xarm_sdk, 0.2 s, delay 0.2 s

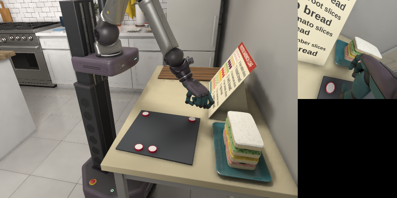R 543 -75 88, 0 0 -100, 98 -18 0, 25, tips 16 19 108, 17 74 107, 6 43 74, -10 40 66, -21 39 59. Base. Camera 683 -800 522, -40 78 -47, 90 44 -4
arm.set_servo_cartesian([543.0, -75.0, 87.8, 179.9, 0.1, 79.7])
arm.set_gripper_position(221)
arm.move_thumb(15.8, 18.7, 107.8)
arm.move_index(16.5, 74.0, 107.0)
arm.move_middle(5.9, 43.3, 73.6)
arm.move_ring(-9.9, 40.2, 65.5)
arm.move_little(-21.4, 39.2, 59.1)
base.move(0.0, 0.0, 0.0)

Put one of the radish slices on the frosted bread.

arm.set_servo_cartesian([519.2, -61.0, 37.3, 180.0, 0.1, 75.4])
arm.set_gripper_position(241)
arm.move_thumb(16.7, 17.4, 106.5)
arm.move_index(16.2, 76.1, 107.6)
arm.move_middle(5.9, 43.3, 74.6)
arm.move_ring(-9.9, 40.2, 66.6)
arm.move_little(-21.3, 39.2, 60.1)
base.move(-0.1, -0.2, 0.0)
